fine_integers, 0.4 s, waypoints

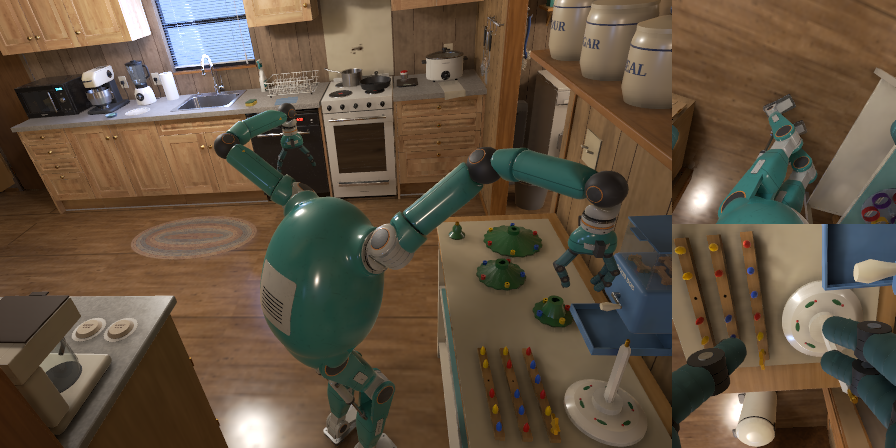R 238 -657 324, 0 1 -100, 69 -73 -1, 45, tips 0 -32 146, 12 31 146, -12 30 147. L 237 525 270, 0 0 -100, 89 -46 0, 126, tips 0 75 145, 12 -74 147, -12 -74 147. Base. Camera -594 -950 1000, 48 71 -53, 78 -61 -12
23765,-65693,32446,-29062,-11528,-14,4532,0,-3182,14559,1152,3078,14638,-1151,3041,14655,23719,52454,26959,-26789,-16382,37,12610,0,7514,14545,1152,-7403,14656,-1152,-7404,14655,0,0,0

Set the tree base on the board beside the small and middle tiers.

21118,-77767,28755,-28943,-12103,-14,4566,0,-3254,14591,1152,3078,14652,-1151,3076,14662,23720,52464,26969,-26780,-16376,30,12610,0,7514,14544,1152,-7403,14656,-1152,-7404,14655,10,12,-1
